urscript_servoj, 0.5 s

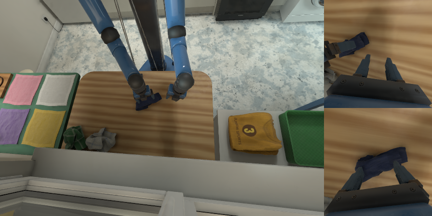R joints -33 20 73 0 -93 14, 480 46 188, 1 -1 -100, -32 95 -1, 85. L joints 9 11 93 18 -109 -12, 488 216 239, -5 -31 -95, 13 94 -31, 44. Torso joints 717. Base. Camera 812 276 1028, -31 -14 -94, -8 99 -12
servoj([-0.5828, 0.3452, 1.2828, -0.0082, -1.6253, 0.2523]) # right
rq_move(24) # right
servoj([0.1640, 0.1937, 1.6216, 0.3215, -1.8987, -0.2073]) # left
rq_move(135) # left
set_torso([0.717])
set_base([0.000, 0.000, 0.0000])

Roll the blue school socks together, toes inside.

servoj([-0.5154, 0.3399, 1.2886, 0.0002, -1.6276, 0.2776]) # right
rq_move(32) # right
